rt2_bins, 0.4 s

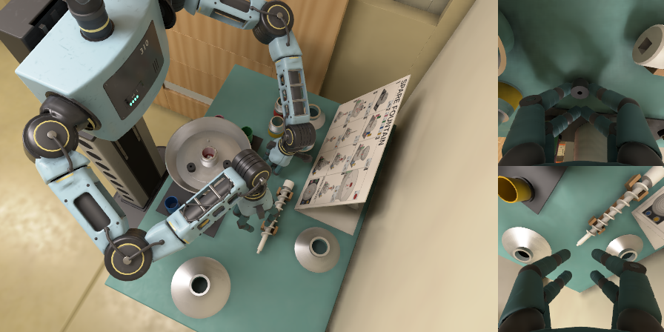R 482 -127 172, 17 -17 -97, 72 70 1, 29, tips 18 -22 131, 19 23 131, -19 22 131, -19 -22 131. L 430 106 26, -30 -5 -95, 17 -98 0, 19, tips 19 16 130, 19 -19 131, -19 -6 127, -19 6 127. Base. Camera 570 -400 1143, -16 38 -91, 91 42 1

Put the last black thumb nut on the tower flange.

0 128 118 128 128 128 128 190 128 128 128 128 128 128 128 128 128 128 128 128 128 128 137 127 127 126 246 128 128 128 128 128 128 128 128 128 128 128 128 128 128 128
